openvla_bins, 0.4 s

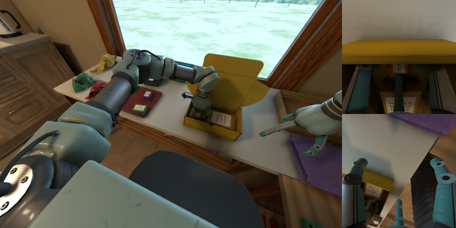R 427 76 426, -2 55 84, -52 71 -48, 142, tips 0 -82 147, 71 41 147, -70 41 147. L 151 6 654, 0 66 75, -13 -75 65, 39, tips 0 29 146, 25 -15 146, -21 -12 145. Base. Head 23 49. Camera 521, 0 -66 -75

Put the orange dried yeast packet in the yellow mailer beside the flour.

128 128 128 128 128 128 255 128 128 128 128 128 128 128 128 128 128 127 126 128 128 128 72 128 139 131 139 118 132 121 123 131 128 128 128 128 128
